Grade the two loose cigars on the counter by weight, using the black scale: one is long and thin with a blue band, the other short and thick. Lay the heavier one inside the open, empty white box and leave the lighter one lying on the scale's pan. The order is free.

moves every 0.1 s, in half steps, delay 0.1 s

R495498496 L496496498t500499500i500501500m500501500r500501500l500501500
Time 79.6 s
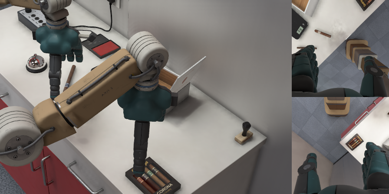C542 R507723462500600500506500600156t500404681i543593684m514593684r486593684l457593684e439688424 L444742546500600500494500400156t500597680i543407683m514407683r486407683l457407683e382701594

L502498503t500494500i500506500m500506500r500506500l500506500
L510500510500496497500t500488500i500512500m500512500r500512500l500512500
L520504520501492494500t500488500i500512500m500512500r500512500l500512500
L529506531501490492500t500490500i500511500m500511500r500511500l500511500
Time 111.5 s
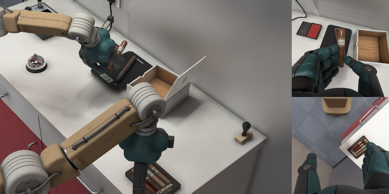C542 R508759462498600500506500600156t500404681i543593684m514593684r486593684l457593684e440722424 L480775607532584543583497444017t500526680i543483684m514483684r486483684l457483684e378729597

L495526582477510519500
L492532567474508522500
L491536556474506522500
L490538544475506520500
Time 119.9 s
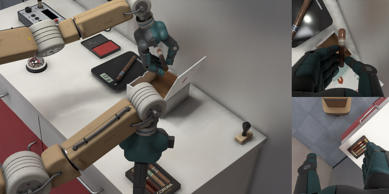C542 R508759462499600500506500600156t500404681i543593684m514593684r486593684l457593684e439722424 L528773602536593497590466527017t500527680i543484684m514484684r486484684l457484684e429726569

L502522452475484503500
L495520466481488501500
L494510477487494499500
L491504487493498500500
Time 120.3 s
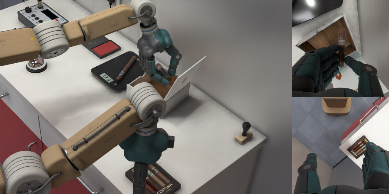C542 R508759462498600500506500600156t500404681i543593684m514593684r486593684l457593684e439722424 L530777595535593487588472539017t500527680i543484684m514484684r486484684l457484684e431725566

hold
hold
hold
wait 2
L489506495503496498500
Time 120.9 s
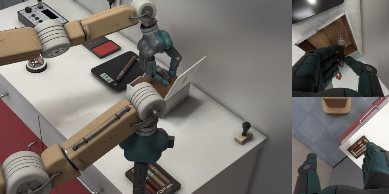C542 R508759462498600500506500600156t500404681i543593684m514593684r486593684l457593684e439722424 L530778595535593485588474539017t500527680i543484684m514484684r486484684l457484684e433724565

L492518499506492498500
L496530501508490497500
L498532501509490496500i500504498
L497538502509488496500
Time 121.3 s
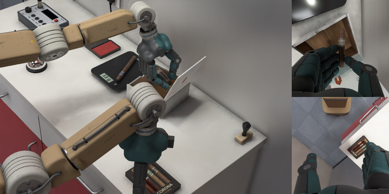C542 R508759462498600500506500600156t500404681i543593684m514593684r486593684l457593684e439722424 L531784596536593491585471543017t500527680i543484684m514484684r486484684l457484684e430731566

L500538503509488496500
L498536501510490497500
L498530501510490497500
L498522501508492497500
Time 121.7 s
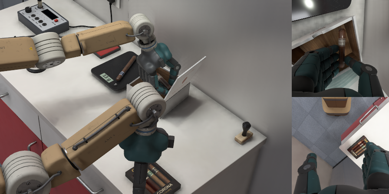C542 R508759462498600500506500600156t500404681i543593684m514593684r486593684l457593684e439722424 L532793597539592500581466547017t500527680i543484684m514484684r486484684l457484684e428738565

L497516500506494498500
L494510499504496499500
L494508499503496498500t500494499i500503499m500502499r500502499l500502499
L495502496t500498500i500501500m500501500r500501500l500501500
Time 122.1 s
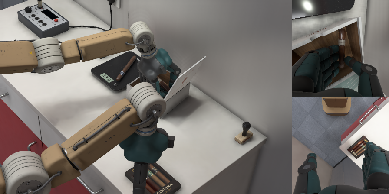C542 R508759462498600500506500600156t500404681i543593684m514593684r486593684l457593684e439722424 L533797598539592505579464549017t500527680i543484684m514484684r486484684l457484684e428740564

Lt500501500i500499500m500499500r500499500l500499500
Lt500501500i500498500m500498500r500498500l500498500
L493494497t500502500i500498500m500498500r500498500l500498500
Lt500502500i500497500m500497500r500497500l500497500
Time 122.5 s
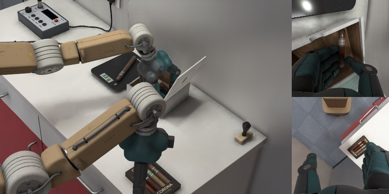C542 R508759462498600500506500600156t500404681i543593684m514593684r486593684l457593684e439722424 L533798598540591506578463550020t500528681i543482684m514482684r486482684l457482684e427741564

Lt500504500i500496500m500496500r500496500l500496500
Lt500502500
Lt500500499i500497500
Lt500498499
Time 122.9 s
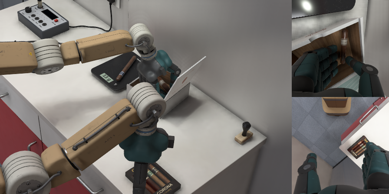C542 R508759462498600500506500600156t500404681i543593684m514593684r486593684l457593684e439722424 L533798598540591506578462550026t500531681i543479684m514479684r486479684l457479684e427741564

Li500498500
hold
Li500498500
Lt500499500
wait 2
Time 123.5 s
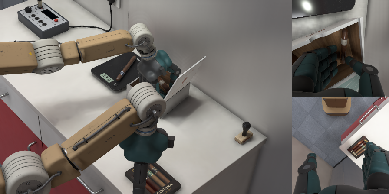C542 R508759462498600500506500600156t500404681i543593684m514593684r486593684l457593684e439722424 L533798598540591506578463550025t500529680i543479684m514479684r486479684l457479684e427740564

L491488494498502501500
L490478493496504501500
L490462493493506500500i500497500m500498500r500498500l500498500
L486450491491510501500i500496500m500496500r500496500l500496500
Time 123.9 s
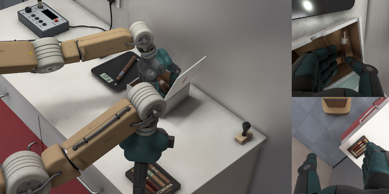C542 R508759462498600500506500600156t500404681i543593684m514593684r486593684l457593684e439722424 L533796598539592503580464549025t500529680i543478684m514478684r486478684l457478684e428740564

L481434487490514503500
L476420480485516503500t500502501i500496500m500496500r500496500l500496500
L469412478485514503500t500507501i500492500m500492500r500492500l500492500
L462414475487512502500t500513501i500487500m500487500r500487500l500487500
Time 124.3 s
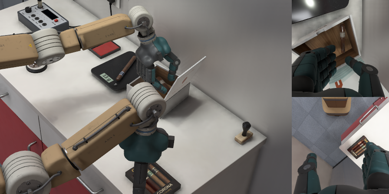C542 R508759462498600500506500600156t500404681i543593684m514593684r486593684l457593684e439722424 L528780594536593490586471543032t500530680i543472684m514472684r486472684l457472684e427732569

R493498497500500500500 L458424476491508501500t500514500i500486500m500486500r500486500l500486500
L458438479496504501500
L465458483
R494496495 L475474486
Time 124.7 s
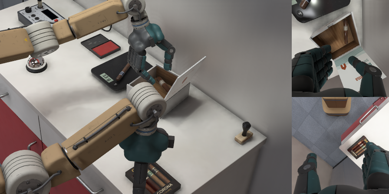C542 R508759462498600500506500600156t500404681i543593684m514593684r486593684l457593684e440722424 L521768590535592485588473540056t500542681i543459684m514459684r486459684l457459684e422731574

L486486491
L492492496
L495494496500500500500t500501500
hold
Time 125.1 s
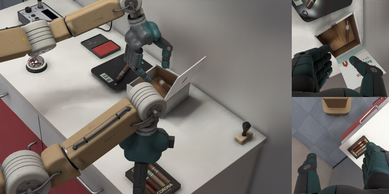C542 R508759462498600500506500600156t500404681i543593684m514593684r486593684l457593684e440722424 L519766589535592485588473540060t500544680i543458684m514458684r486458684l457458684e419732576

hold
hold
hold
hold
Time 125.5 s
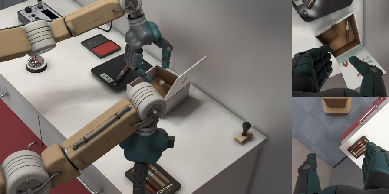C542 R508759462498600500506500600156t500404681i543593684m514593684r486593684l457593684e440722424 L519766589535593485588473540060t500544680i543458684m514458684r486458684l457458684e419732576

hold
hold
hold
hold
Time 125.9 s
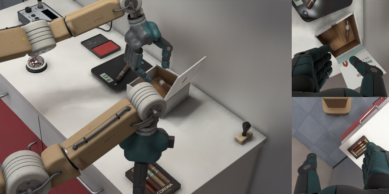C542 R508759462498600500506500600156t500404681i543593684m514593684r486593684l457593684e440722424 L519766589535593485588473540060t500544680i543458684m514458684r486458684l457458684e419732576

done
